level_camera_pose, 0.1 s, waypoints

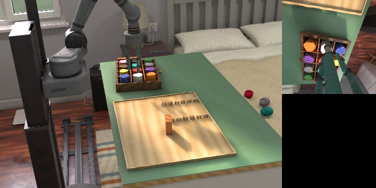R -69 740 1850, -2 100 5, -53 3 -84, 52. Base. Camera 861, -2 44 90, 100 5 0
R483685713498600505447503416052 B500500500

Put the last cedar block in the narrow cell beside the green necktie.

R486685700498600503438502422052
